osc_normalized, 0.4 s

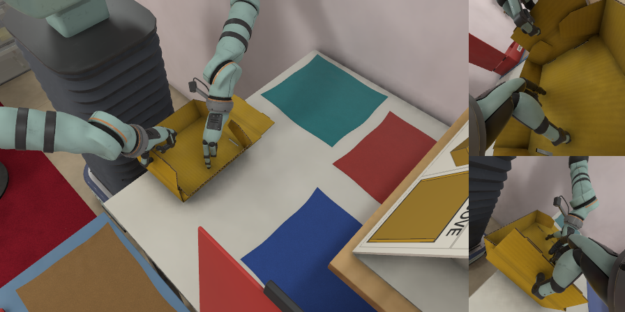R 438 -104 89, -1 3 -100, -1 100 3, 27, tips 12 12 90, 13 67 91, 5 37 63. L 470 23 12, 0 -1 -100, -57 82 -1, 57, tips 14 9 102, 13 -85 105, 5 -37 63. Base. Camera 915 -333 780, -42 41 -81, 71 71 -1

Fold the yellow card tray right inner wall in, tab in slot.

[-0.001, 0.032, -0.001, -0.009, 0.000, 0.000, 0.34, 0.000, 0.000, 0.000, 0.000, 0.000, 0.000, 0.000, 0.000, 0.000, 0.000, 0.000, 0.000, 0.000, 0.000, 0.000, -0.05, 0.000, 0.000, 0.000, 0.000, 0.000, 0.000, 0.000, 0.000, 0.000, 0.000, 0.000, 0.000]
